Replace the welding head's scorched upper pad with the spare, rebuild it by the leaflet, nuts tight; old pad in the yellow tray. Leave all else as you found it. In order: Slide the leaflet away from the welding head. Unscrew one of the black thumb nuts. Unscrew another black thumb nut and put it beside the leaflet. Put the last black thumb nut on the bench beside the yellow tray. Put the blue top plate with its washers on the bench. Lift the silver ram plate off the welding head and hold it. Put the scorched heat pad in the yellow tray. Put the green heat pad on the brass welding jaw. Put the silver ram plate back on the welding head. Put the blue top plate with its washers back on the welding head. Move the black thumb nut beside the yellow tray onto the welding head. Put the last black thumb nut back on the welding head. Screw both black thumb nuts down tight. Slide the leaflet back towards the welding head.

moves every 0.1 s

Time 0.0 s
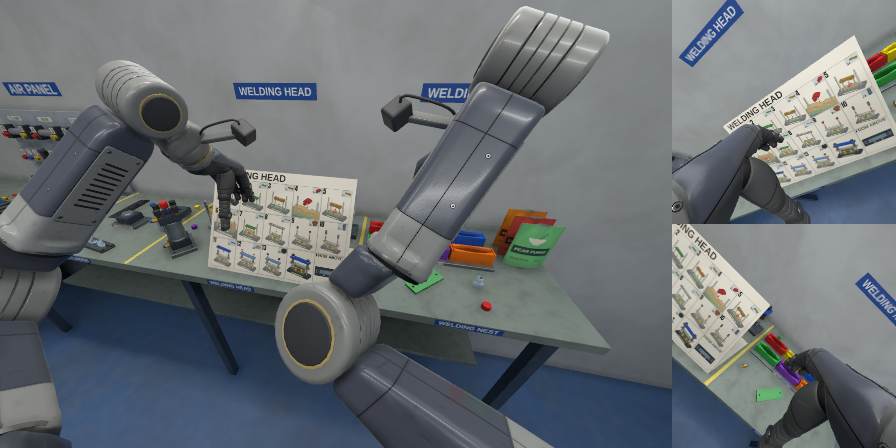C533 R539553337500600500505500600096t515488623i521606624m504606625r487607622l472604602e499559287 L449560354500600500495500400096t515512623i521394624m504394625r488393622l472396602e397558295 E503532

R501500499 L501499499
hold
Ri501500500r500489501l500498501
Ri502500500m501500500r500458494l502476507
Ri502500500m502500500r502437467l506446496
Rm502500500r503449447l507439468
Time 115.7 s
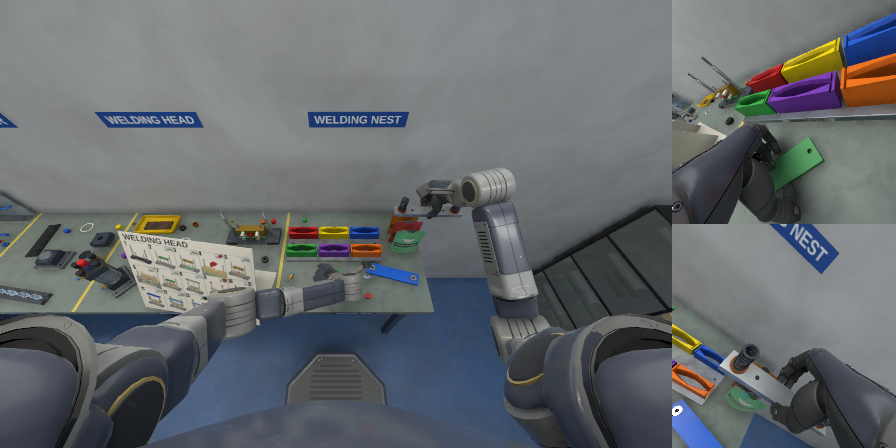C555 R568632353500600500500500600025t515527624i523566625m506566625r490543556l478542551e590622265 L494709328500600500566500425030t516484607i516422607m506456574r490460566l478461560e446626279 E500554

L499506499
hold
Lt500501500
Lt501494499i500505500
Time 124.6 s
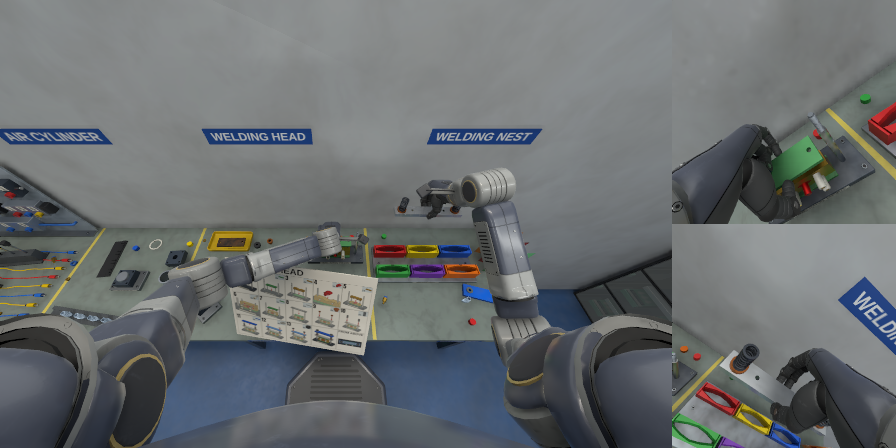C555 R568631353500600500500500600025t515527624i523566625m506566625r490543556l478542551e590622265 L500683355503600502500502400022t517479607i517428607m506455564r490458558l478459552e430615290 E500554

L498506499499501500500
L499508499
L499507499
L499507499499500499500
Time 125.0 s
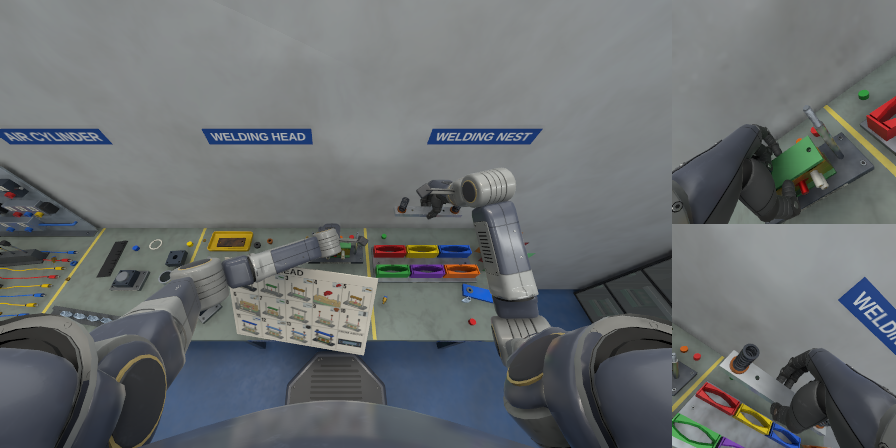C555 R568631353500600500500500600025t515527624i523566625m506566625r490543556l478542551e590622264 L500686355503600501499501400022t517479607i517428607m506455564r490458558l478459552e430616290 E500554

L499508499498500499500
L499508499497500500500
L499508499497500500500
L500506499498500500500
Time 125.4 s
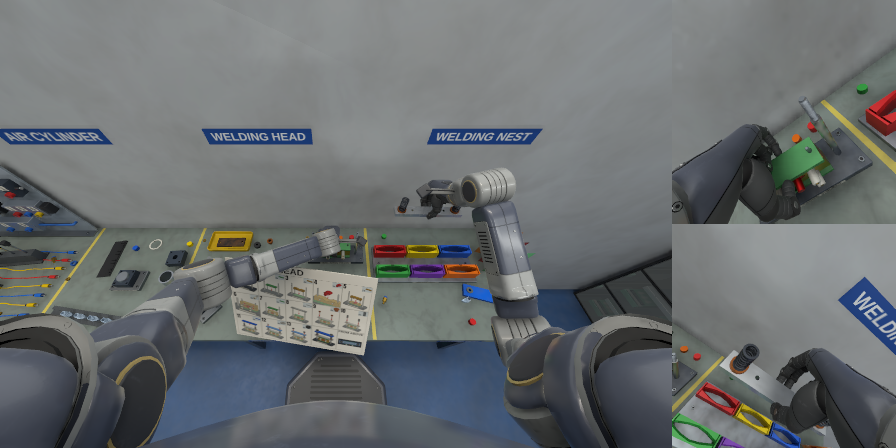C555 R568631353500600500500500600025t515527624i523566625m506566625r490543556l478542551e590622265 L499690355503600497499497400022t517479607i517428607m506455564r490458558l478459552e432616290 E500554

L499503499t500497499
L499501499t500499500i500501500
Lt500501500i500499500
Lt500502500i500498500
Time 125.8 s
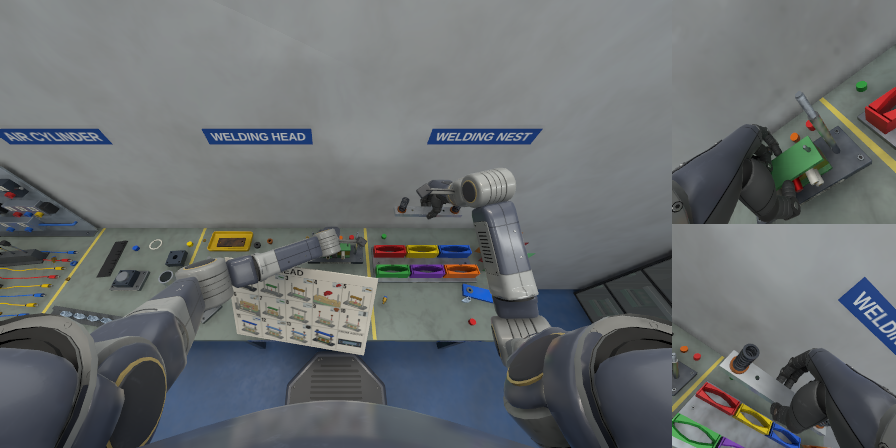C555 R568631353500600500500500600025t515527624i523566625m506566625r490543556l478542551e590622264 L499691355503600496499496400023t517479607i517428608m506455564r490458558l478459552e433616290 E500554

Lt500504500i500497500
Lt499504501i499496500
Lt499504500i499496500m500501504r500502503l500500502
Lt499502500m500500506r500502504l501502505
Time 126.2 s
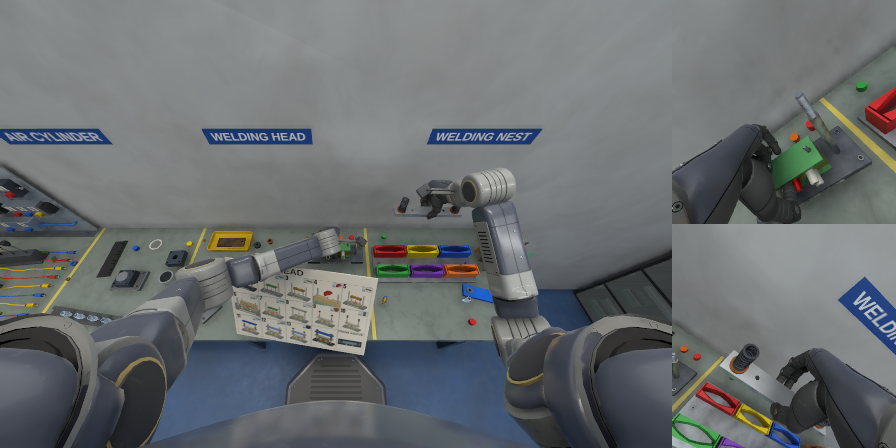C555 R568632353500600500500500600025t515527624i523566625m506566625r490543556l478542551e590622265 L499691355503600496499496400030t516484607i516423608m506456565r490458558l478459552e433616290 E500554

Lm500500506r501503504
Lm500500505r500500505l500500503
L499498499m500501504l500500502
L499494499r500499503l500500502
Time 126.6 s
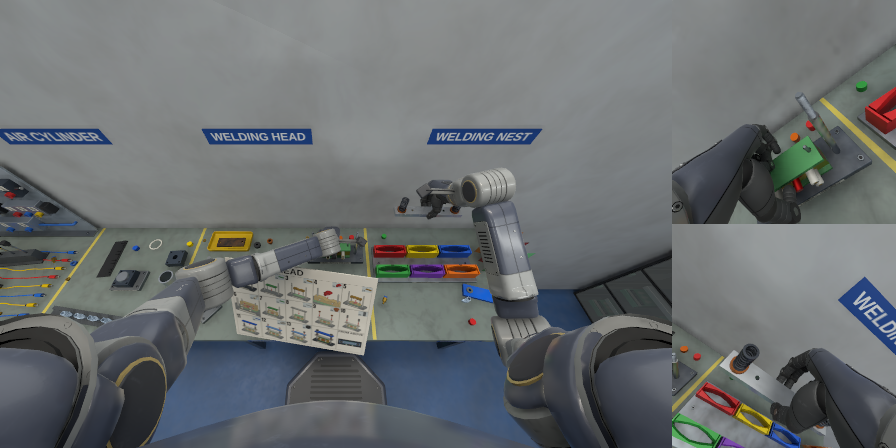C555 R568631353500600500500500600025t515527624i523566625m506566625r490543556l478542551e590622265 L499691355503600496499496400031t516485607i516422608m506456572r490460564l478460557e433616290 E500554

L499488499m500500502r500500502e496495504
L499483499e495494505
L499480499l500501501e495494504
L500474498e494494505
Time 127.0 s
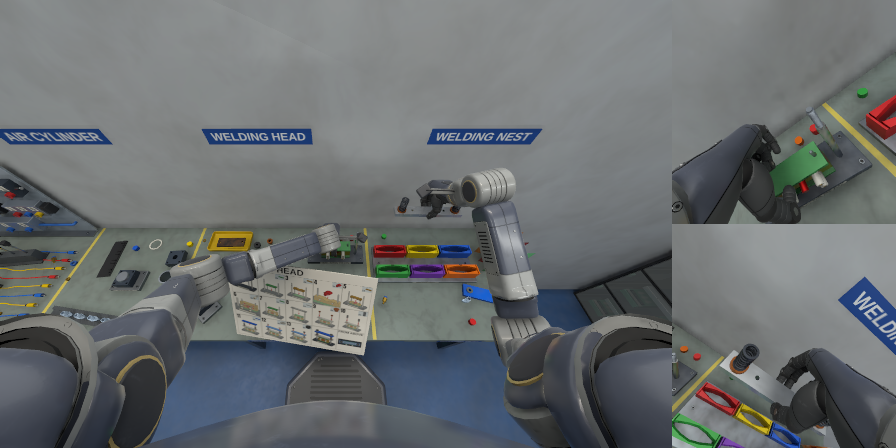C555 R568632353500600500500500600025t515527624i523566625m506566625r490543556l478542551e590622264 L499684355503600496499496400031t516485607i516422608m506456574r490460566l478461559e430614292 E500554

R498499499 L499468499e492492506
R493500499 L495460498e489490505
R486503499 L489454498e484488504
R473509499 L479456498e478489501
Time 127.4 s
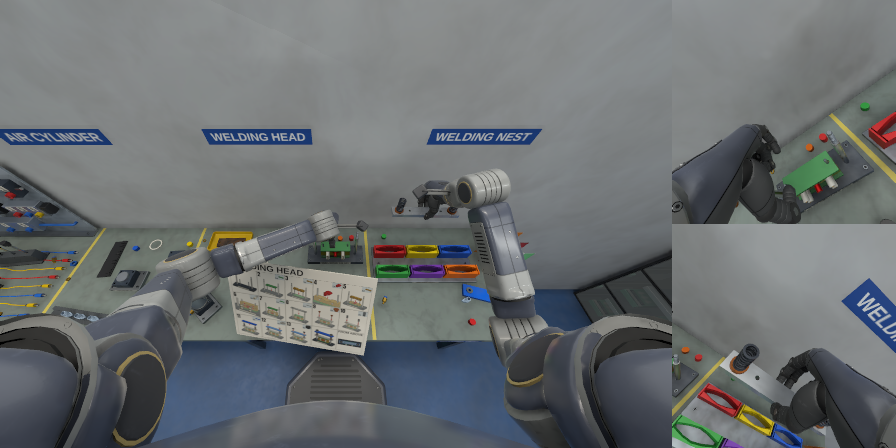C555 R566633353500600500500500600025t515527624i523566625m506566625r490543556l478542551e588623265 L497668355503600496500496400031t516485607i516422608m506456574r490460566l478461559e425610293 E500554

R461513500 L469462497e473491496
R454516500 L461470497501500501500e470492489
R451518500 L456476496e468493484
R449519500500499499500 L453480496e467494480
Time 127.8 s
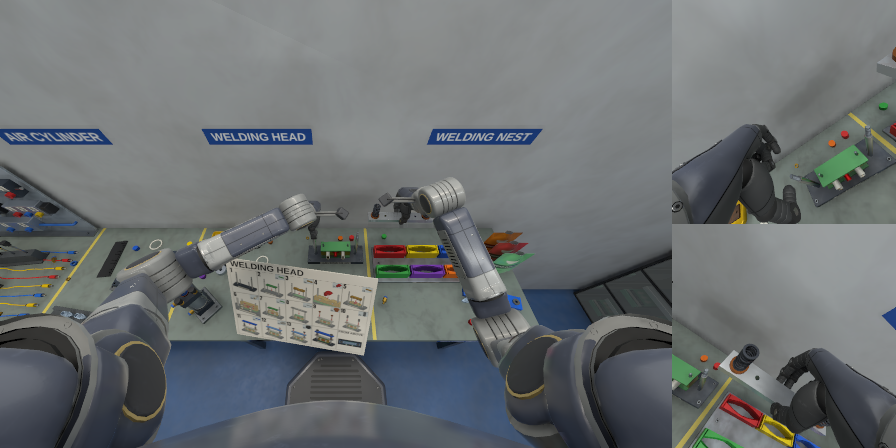C555 R547640354500600500500500600025t515527624i523566625m506566625r490543556l478542551e582625267 L482653354502600497500497400031t516485607i516422608m506456574r490460566l478461559e412607289 E500554

R450519500 L453482495500500501500e468494478
R450518500 L453483496501500501500e470492477
R451518500 L453483496501500501500e472490476
R451518500501499500500 L453482496e474490475
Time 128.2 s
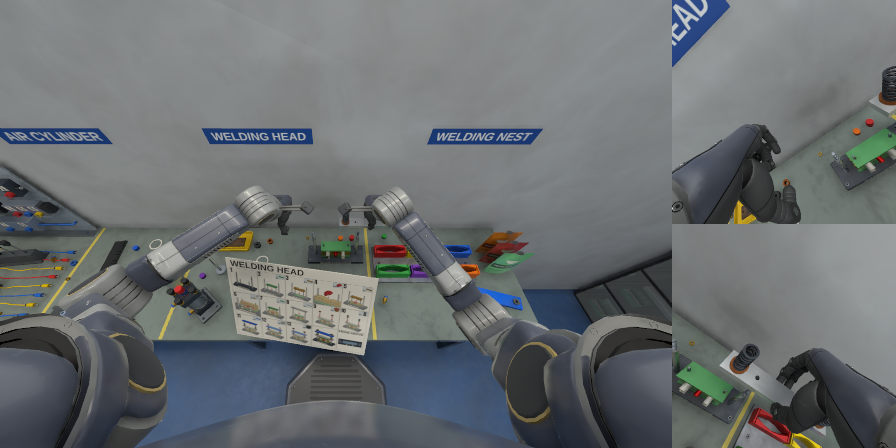C555 R525649354501600500500500600025t515527624i523566625m506566625r490543556l478542551e575625274 L461646353501600499500499400031t516485607i516422608m506456574r490460566l478461559e398604278 E500554

R452518500 L454482496501500501500e477489476
R455517501 L458484496e480489478
R460515501 L464486497e484490481
R472510500 L475490497500499501500e490493488
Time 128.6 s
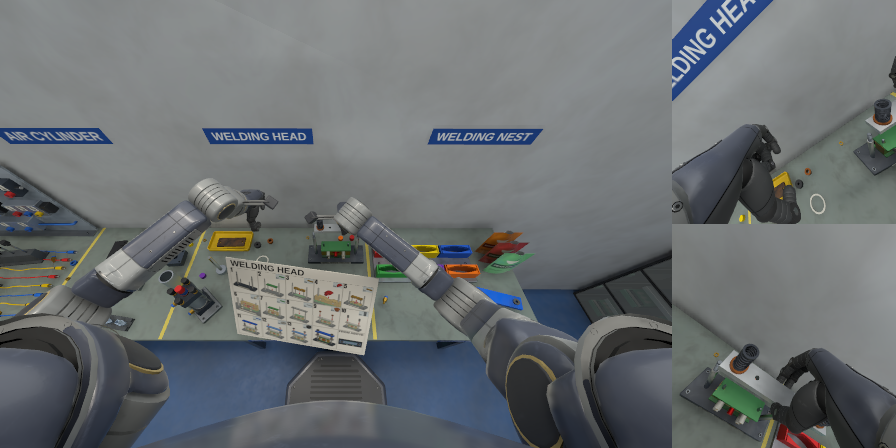C555 R507656355502600500499500600025t515527624i523566625m506566625r490543556l478542551e567623282 L444640352501600500500500400031t516485607i516422608m506456574r490460566l478461559e389599267 E500554

R484505499 L486493498
R494501499 L495497498
hold
hold
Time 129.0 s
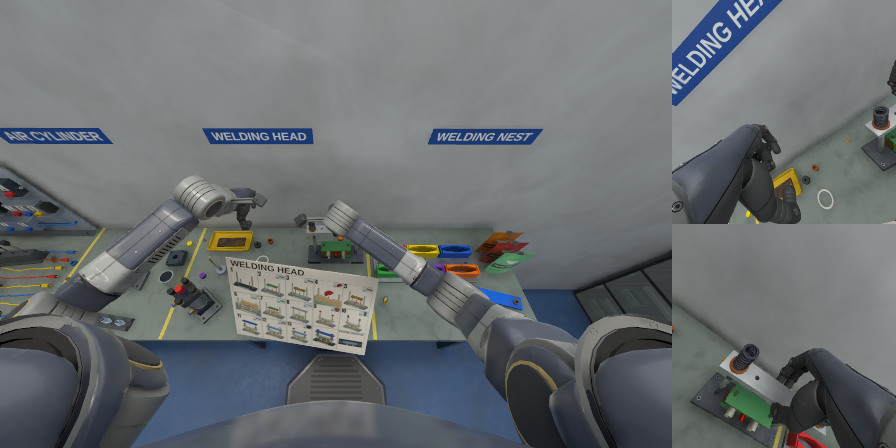C555 R500659355501600501499499600025t515527624i523566625m506566625r490543556l478542551e565622284 L438637351500600500501500400031t516485607i516422608m506456574r490460566l478461559e388598265 E500554

L501499499
hold
L501499499
L502499499
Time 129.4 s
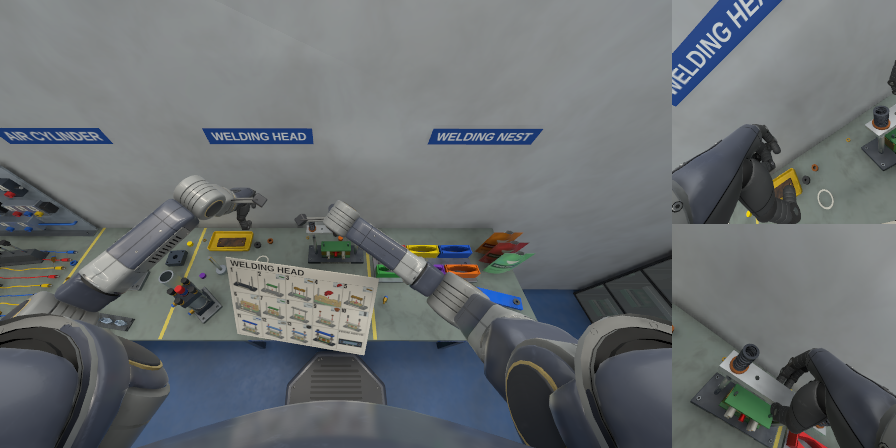C555 R500659355501600501499499600025t515527624i523566625m506566625r490543556l478542551e565622284 L438637351500600500501500400031t516485607i516422608m506456574r490460566l478461559e388598265 E500554

R502499499 L503499499
hold
L502499499
hold
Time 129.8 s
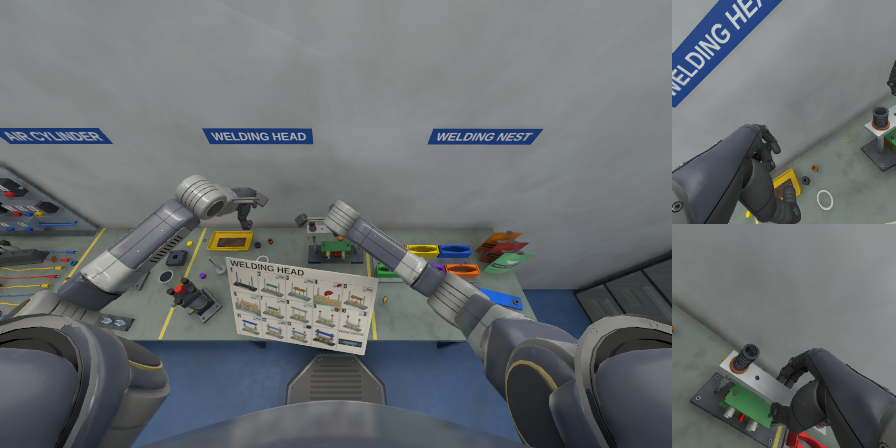C555 R501659355501600501499499600025t515527624i523566625m506566625r490543556l478542551e565622284 L438637351500600500501500400031t516485607i516422608m506456574r490460566l478461559e388598265 E500554

R501498498
Lt500500501i500499502
Lt501504508i500493510m500499511
Lt504513514i502483516m499488533
Lt500522514i504477513m499457547
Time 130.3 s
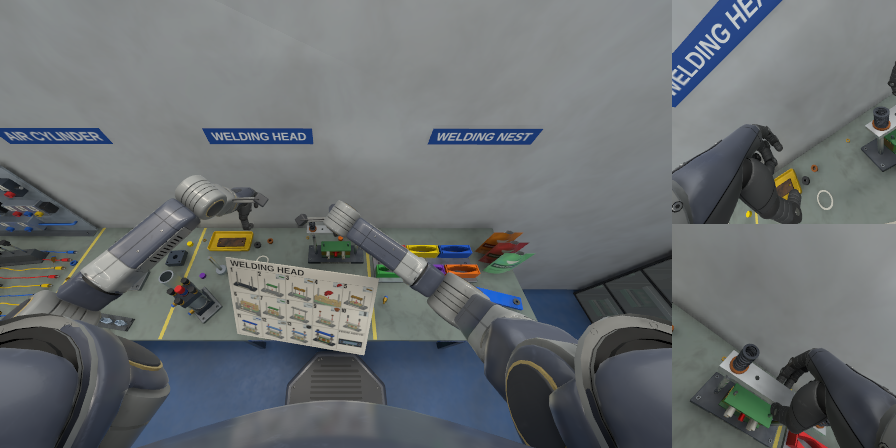C555 R501659355501600501499499600025t515527624i523566625m506566625r490543556l478542551e565622284 L438637351500600500501500400048t518493619i516408622m505452598r490460566l478461559e388598265 E500554

Lt500522508i507482506m501443538
Rt502520494 Lt498513502i506492501m501452517
Lt498506499i504498500m501474502
hold
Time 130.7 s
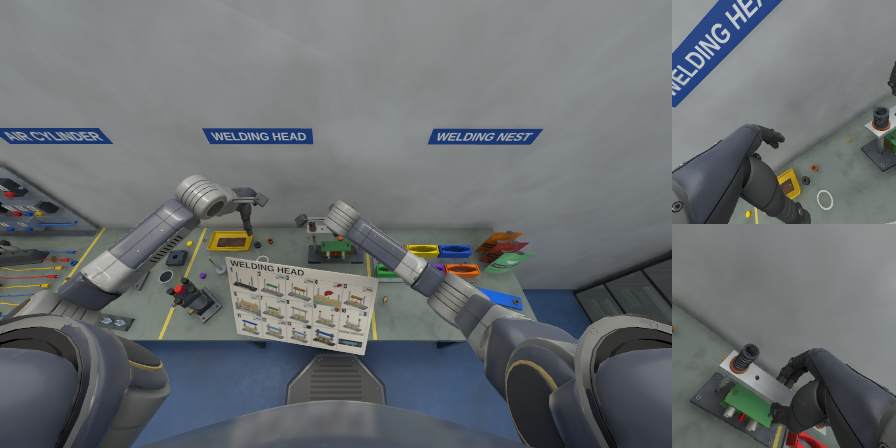C555 R501659355501600501499499600025t515527624i523566625m506566625r490543556l478542551e565622284 L438637351500600500501500400096t516511623i523395624m506396626r490460566l478461559e388598265 E500554

hold
hold
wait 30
R501502499 L499505500501502500500t500494502i500505501m500502500
R501506499 L496514502501504500500t500483502i500513501m500511500
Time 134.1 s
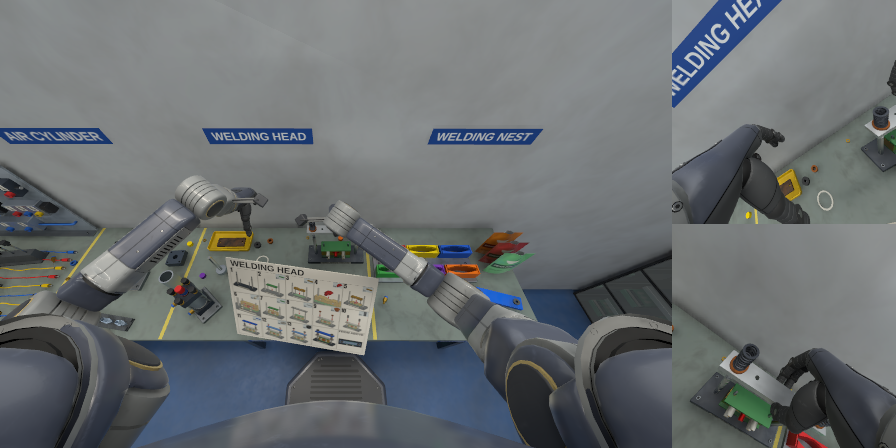C555 R501659355501600501499499600025t515527624i523566625m506566625r490543556l478542551e565623283 L438638352500600500499500400096t515511623i524396625m506394625r490460566l478461559e388598265 E500554

R501510499 L492526505500507500500i500514501m500512500
R501513499501501500500 L489537508500510500500t500488500i500511500m500512500e501505494
R501515499 L486545510500512500500t500491500i500511500m500512500e502504496
R501515499500500500500 L485549510500512500500t500489500i500511500m500512500e504505500
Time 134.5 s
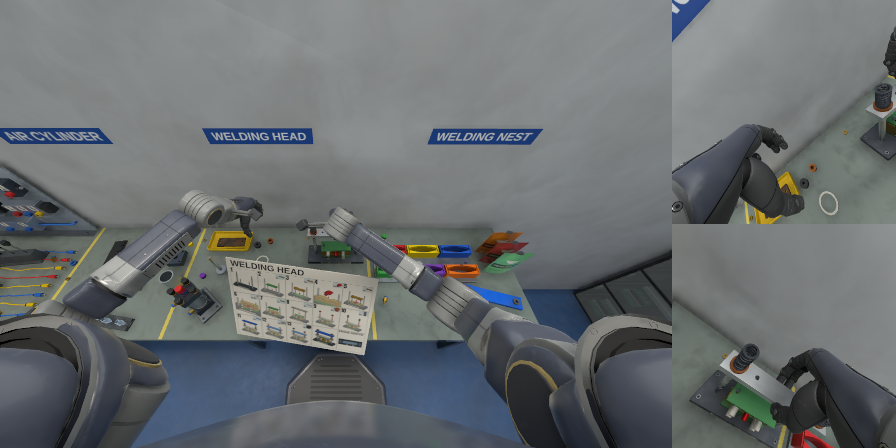C555 R501665355501600501499499600025t515527624i523566625m506566625r490543556l478542551e564624282 L434651355500600500488500401070t515494625i523411626m506408625r490460566l478461559e388601262 E500554

R501514499 L486551510500513500500t500488500i500511500m500512500e505504506
R501513499 L486550511501513500500t500490500i500511500m500512500e506503512
R501512499 L485549511501513500500t500492500i500505500m500511500e510506515
R501513499 L485549511501513500500t500498500i500505500m500505500e516511518
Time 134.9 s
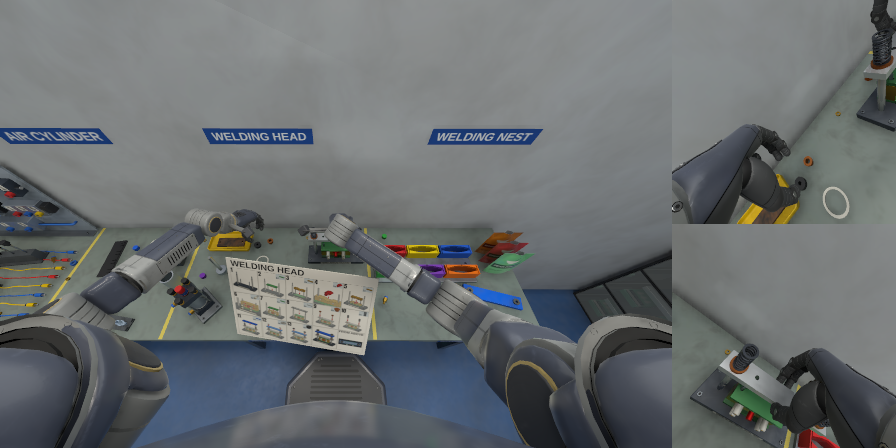C555 R501672355501600501499499600025t515527624i523566625m506566625r490543556l478542551e564625280 L426677361500600499466499406040t515481625i523426626m506425626r490460566l478461559e391603266 E500554

R501515498 L486546510501512500500t500497500m500504500
R501517498 L487540509501511501500t500495499i500505499m500503499r500500499
R501515499 L491529506501508501500t500498500i500501500m500502500r500499500
R501511499 L495518502501505501500r500499500
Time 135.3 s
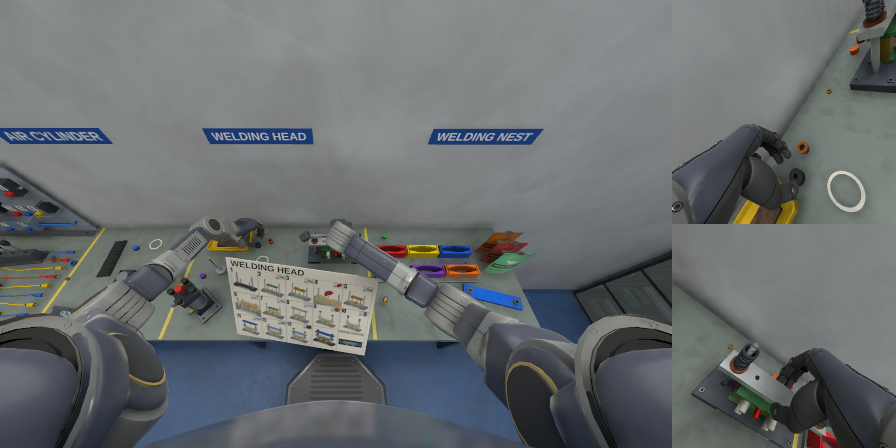C555 R501680355501600501499499600025t515527624i523566625m506566625r490543556l478542551e563626279 L421695365500600500452500412032t515476624i523430625m506429625r490460566l478461559e401610274 E500554

R501509499 L498507500r500500501
R501508498 L500501499500501500500t500501500
R501506498
R501505499t501516496i499492498m500492497
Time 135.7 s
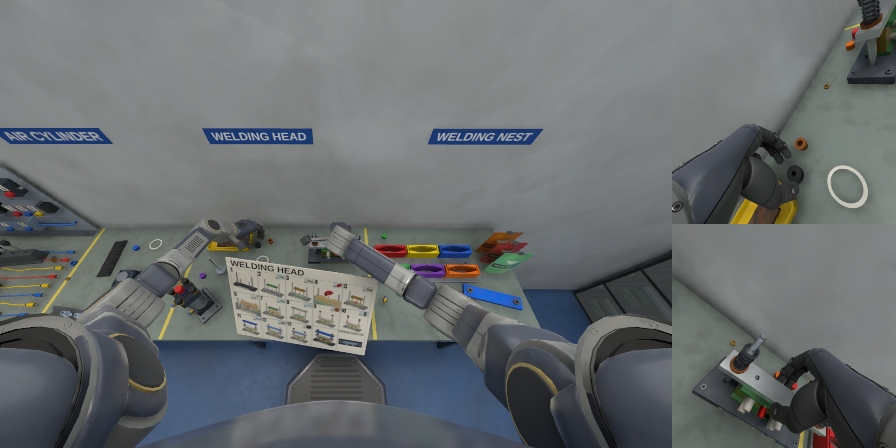C555 R501684355501600501499499600025t515527624i523566625m506566625r490543556l478542551e562626278 L420697365500600500450500414034t515478625i523428626m506429625r490460567l478461560e403611275 E500554

R501503499t500505499i500497499m500497499
R501500499t500499500i500501500m500501500
Rt500498500i500502500m500502500
Rt500497500i500503500m500503500
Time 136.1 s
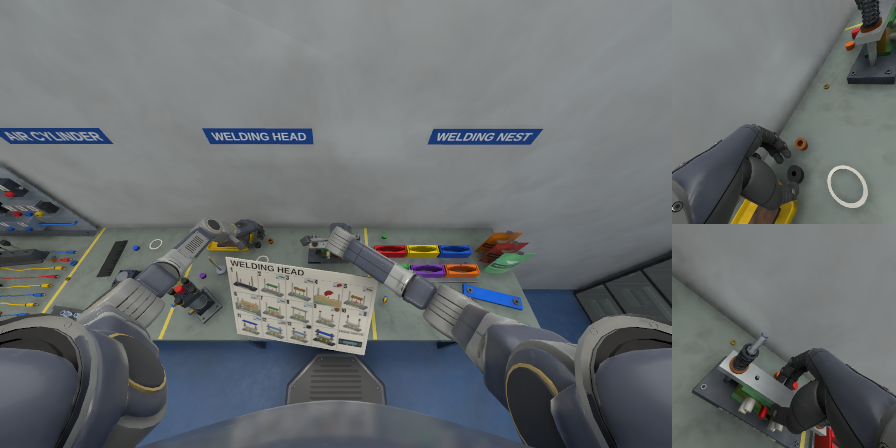C555 R501685355501600501499499600028t515525624i524568625m506568625r490543556l478542551e562626279 L420697366500600500450500414034t515478625i523428626m506429625r490460567l478461560e403611275 E500554

Rt500496500i500504500m500504500
Rt500495500i500505500m500507500r500498504l500498504
R501500499t500497500m500507500r500499503l500499503
Rm500503500r500498507l501498506
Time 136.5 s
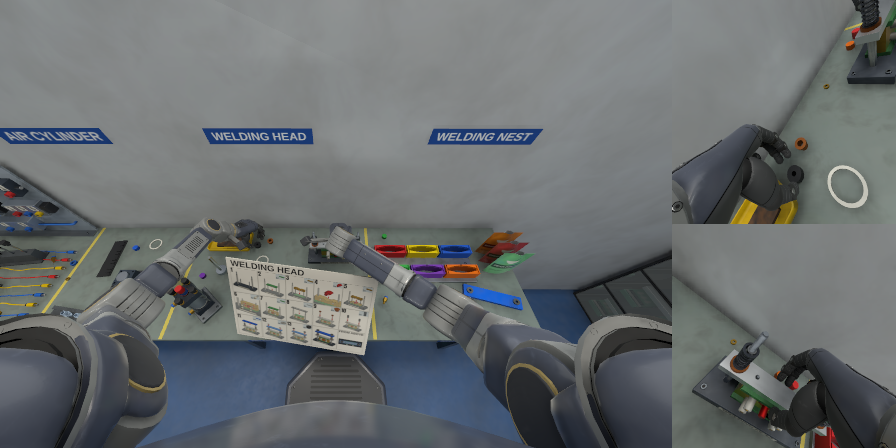C555 R501685355501600501499499600039t515520624i524573625m506574625r490541558l478540553e562626278 L420697366500600500450500414034t515478625i523428626m506429625r490460567l478461560e403611275 E500554

Rr500499504l501499503
R501498499m500499500l500500502
R501493499r500500502l500500502
R501487499t500496500i500505500m500504500r500500502
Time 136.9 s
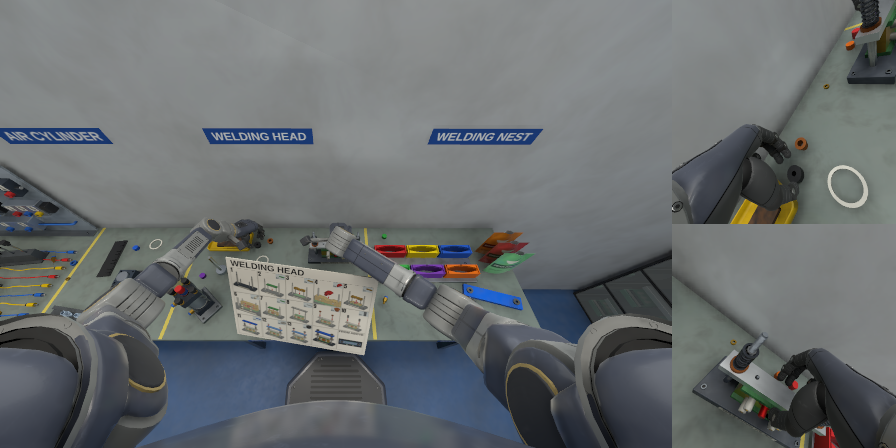C555 R501684355501600501499499600039t515520624i524574625m506574625r490540563l478540557e562626278 L420697366500600500450500414034t515478625i523428626m506429625r490460567l478461560e403611275 E500554

R501480499t500492500i500509500m500508500r500500502
R502473499t500492500r500500502l500500502e505495506
R504464498r500500502e506494508
R507458497
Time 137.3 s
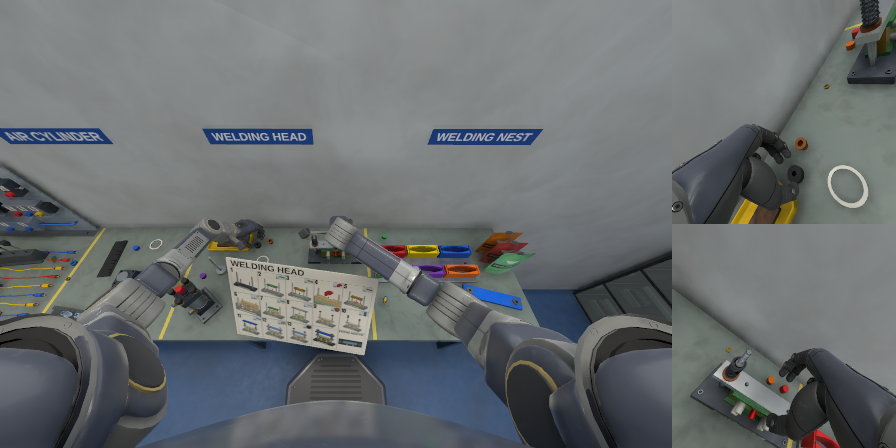C555 R501675355501600501499499600054t515513624i524582625m506582625r490540565l478539559e564625280 L420697366500600500450500414034t515478625i523428626m506429625r490460567l478461560e404611275 E500554

R515460495500501500500l501500500
R525467492500502500500
R536478488500502500500
R545487485499502500500e517510472
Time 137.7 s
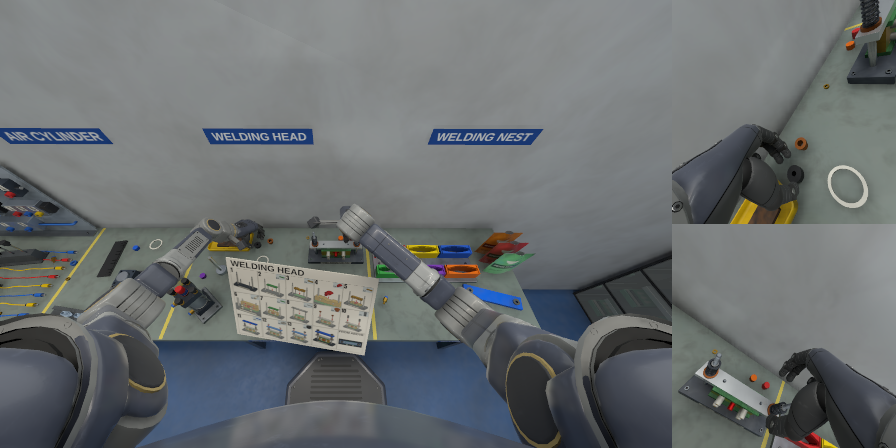C555 R511658352501600502502498600056t515511624i524582625m506582625r490540566l479539559e570627275 L420697365500600500450500414034t515478625i524428626m506429625r490460567l478461560e404611275 E500554

R549494484499502500500e515511465
R551499484500503500500e507513458
R551500484500503500500e499513456
R551500483500503500500e491511457
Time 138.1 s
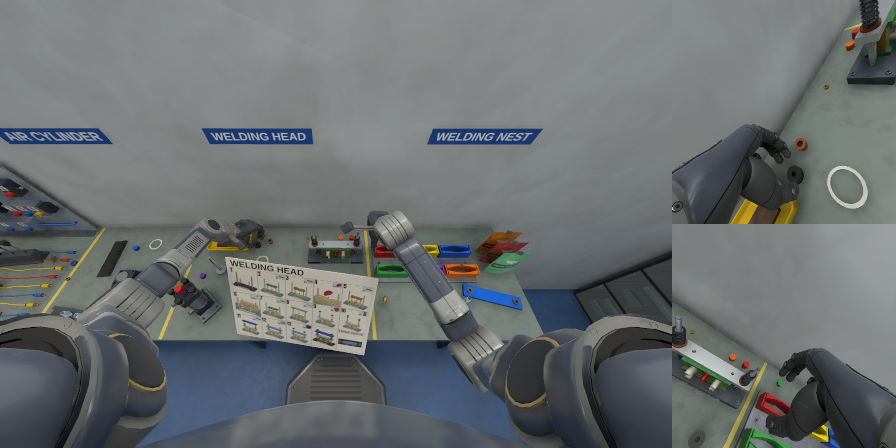C555 R533656346501600501505499600056t515511624i524582625m506582625r490540566l479539559e572632256 L420697366500600500450500414034t515478625i523428626m506429625r490460567l478461560e403611275 E500554

R552500483500503500500e483509460
R552500484499503499500e475507467
R552500484499503499500e471504475
R552500483500503500500e473502482
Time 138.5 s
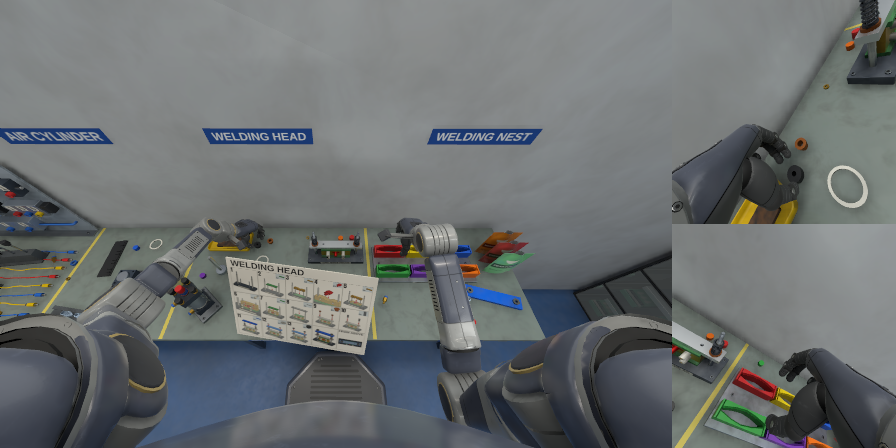C555 R556656339501600501510499600056t515511624i524582625m506582625r490540566l479539559e561636241 L420697366500600500450500414034t515478625i523428626m506429625r490460567l478461560e403611276 E500554

R553501483500503500500e479501490
R553500484500503499500
R552500483
R552500483499502500500
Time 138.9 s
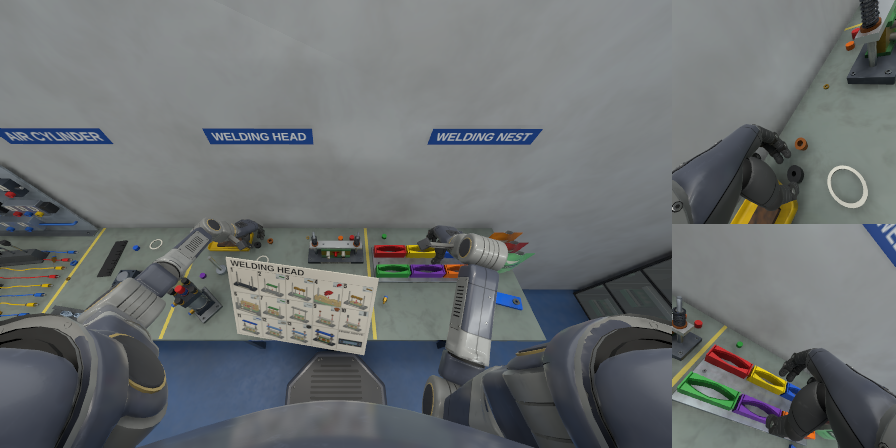C555 R579657332501600501514499599056t515511624i524582625m506582625r490540566l479539559e554636238 L420697366500600500450500414034t515478625i523428626m506429625r490460567l478461560e404611276 E500554

R552500483499503500500
R552500484500504500500
R551500484500503500500
R551500483500503500500
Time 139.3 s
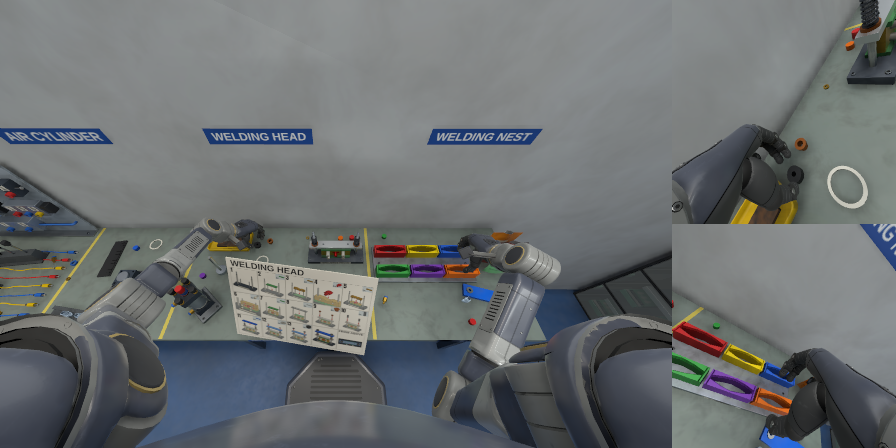C555 R601657325500600500518500598056t515511624i524582625m506582625r490540566l479539559e561636239 L420697366500600500450500414034t515478625i523428626m506429625r490460567l478461560e403611276 E500554

R552500483500503500500
R551500483500503500500
R551501484500503500500
R550504484500503500500
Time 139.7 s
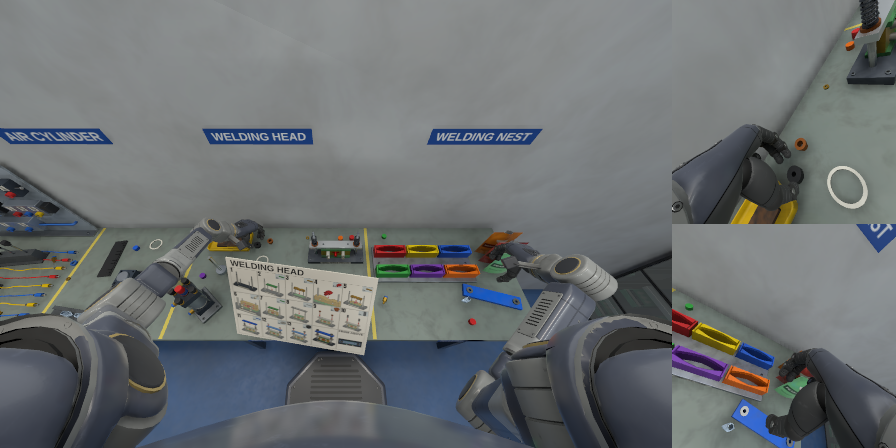C555 R624657318500600500523500597056t515511624i524582625m506582625r490540566l479539559e573633239 L420697366500600500450500414034t515478625i523428626m506429625r490460567l478461560e403611276 E500554

R543512486
R534521489500502500500
R524533492
R515542494500501499500
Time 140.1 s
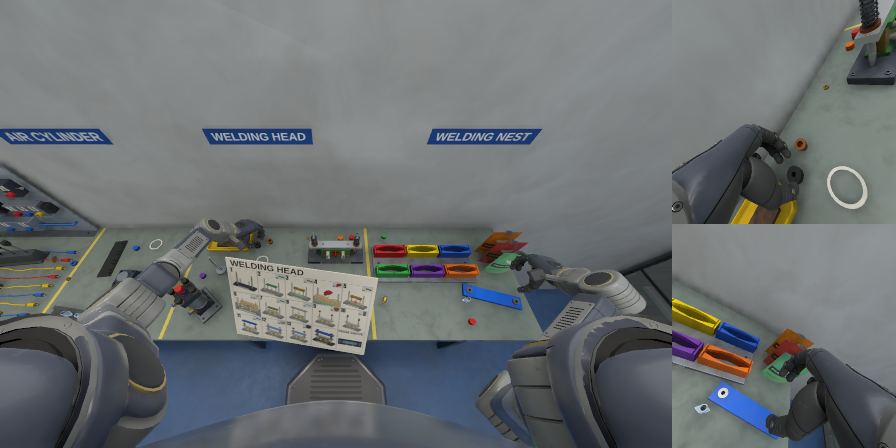C555 R640667314499600500526500597056t515511624i524582625m506582625r490540566l479539559e579631239 L420697366500600500450500414034t515478625i523428626m506429625r490460567l478461560e403611276 E500554

R506548497
R501551499
R499549499
R499543499
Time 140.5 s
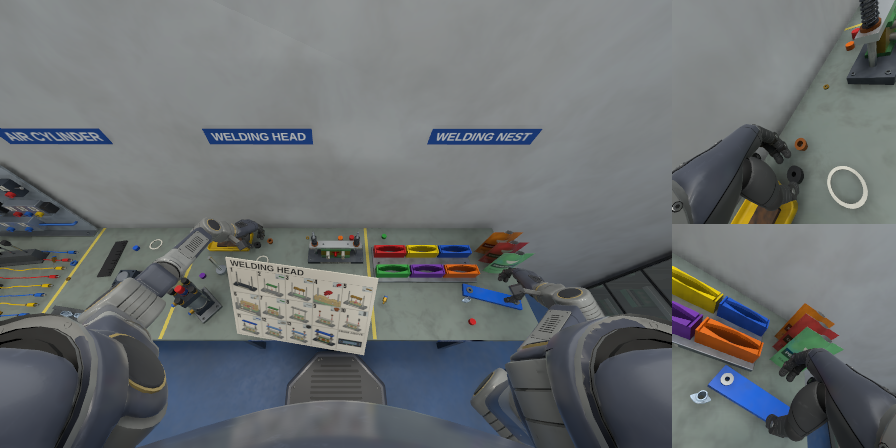C555 R642689313499600500526500597056t515511624i524582625m506582625r490540566l479539559e577632240 L420697366500600500450500414034t515478625i523428626m506429625r490460567l478461560e403611276 E500554

R499530499
R500517499
R500507499
hold
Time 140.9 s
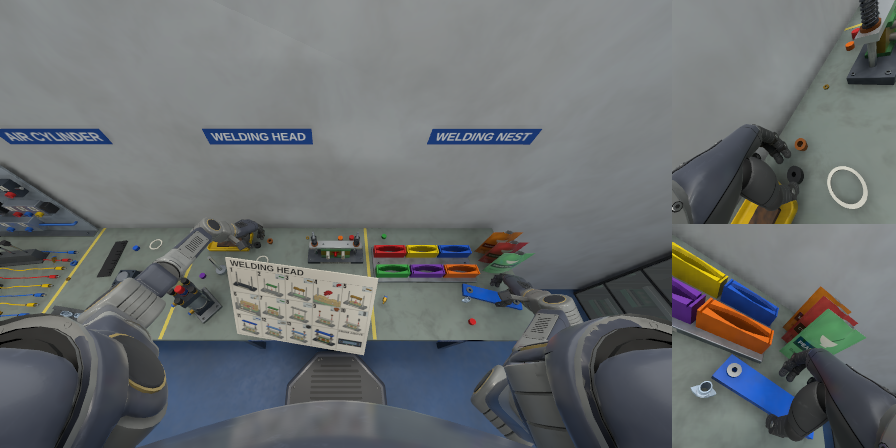C555 R641698313500600500526500597056t515511624i524582625m506582625r490540566l479539559e578632241 L420697366500600500450500414034t515478625i523428626m506429625r490460567l478461560e403611276 E500554

R499500499
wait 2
R500499499
hold
R499499500 L499499499
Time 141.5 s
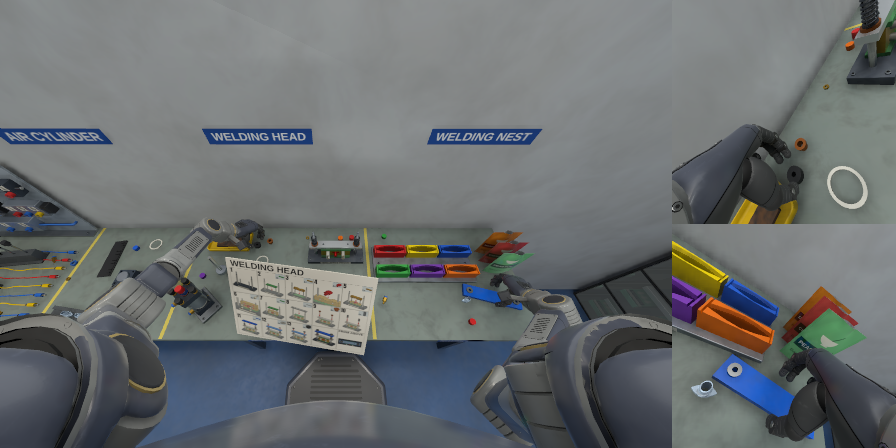C555 R641698313500600500526500597056t515511624i524582625m506582625r490540566l479539559e578632241 L420697366500600500450500414034t515478625i523428626m506429625r490460567l478461560e403611276 E500554

hold
hold
hold
R500504499
R501509499500501500500
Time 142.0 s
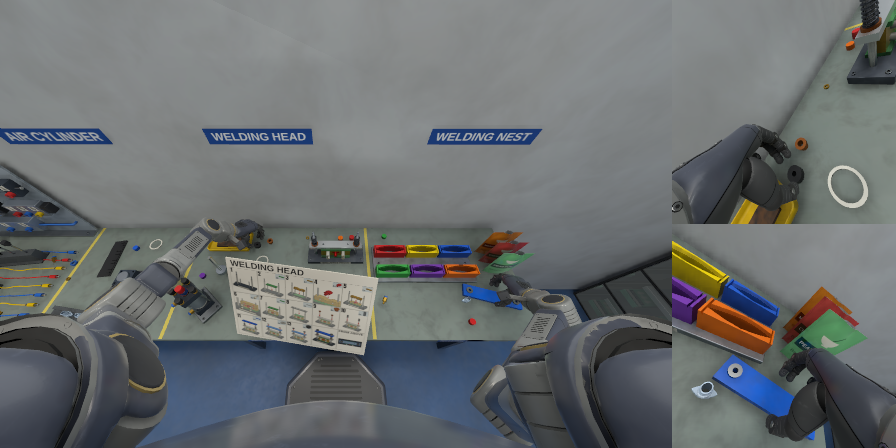C555 R641699313500600500526500597056t515511624i524582625m506582625r490540566l479539559e578632241 L419697366500600500450500414034t515478625i523428626m506429625r490460567l478461560e403611276 E500554

R501512499
R500513499
R500510499
R500505499
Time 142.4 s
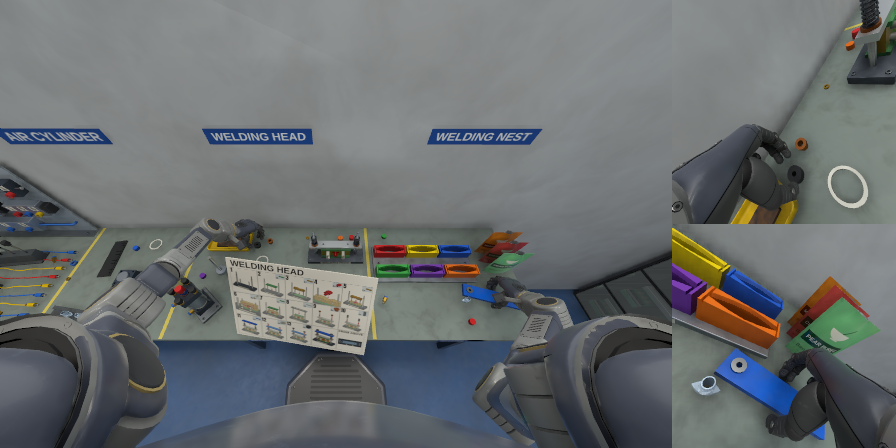C555 R641704313500600500527500596056t515511624i524582625m506582625r490540566l479539559e579631242 L419697366500600500450500414034t515478625i523428626m506429625r490460567l478461560e403611276 E500554

R500502499
R500500499
hold
Rt500505500i500496500m500496500
Ri500495500m500495500
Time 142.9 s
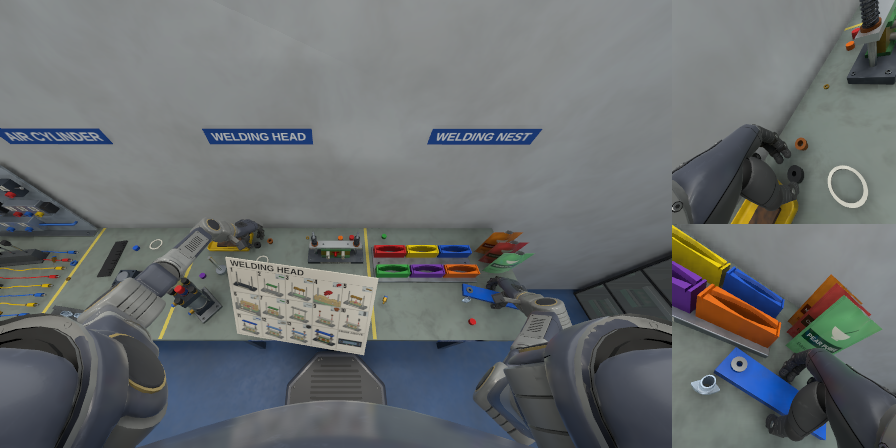C555 R641705313500600500527500596055t515512624i524582625m506582625r490540566l479539559e579631242 L419697366500600500450500414034t515478625i523428626m506429625r490460567l478461560e403611276 E500554

Rt500505500i500495500m500495500
Rt500504500i500495500m500495500
Rt500504500i500495500m500495500
Rt500504500i500495500m500495500
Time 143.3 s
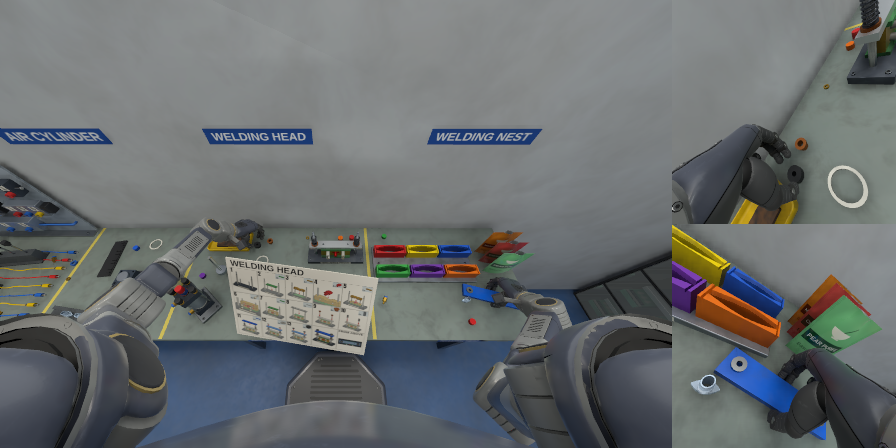C555 R641705313500600500527500596043t515517624i524575625m506575625r490540566l479539559e579631242 L419697366500600500450500414034t515478625i523428626m506429625r490460567l478461560e403611276 E500554

Rt500504500i500501500m500501500
Ri500499500m500498500
Rt501513498i499495499m500495498r500500497l500500498
Rt502520495i499490498m500490497
Rt502521495i499490498m499489497r500500497l501500497
R500497500t502521495i499488498m499488497r500500497
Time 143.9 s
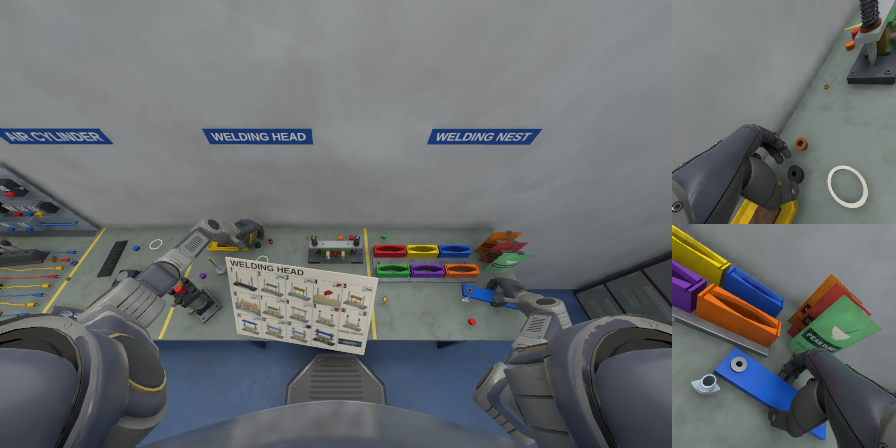C555 R641705313500600500527500596039t515520624i523574625m506574625r490540563l479539557e579631242 L419697366500600500450500414034t515478625i523428626m506429625r490460567l478461560e403611276 E500554

R500494500r500500497l501500498
R500488499r500500497l500500498
R500483499t501521495i499489498r500500497l500500498
R500475499
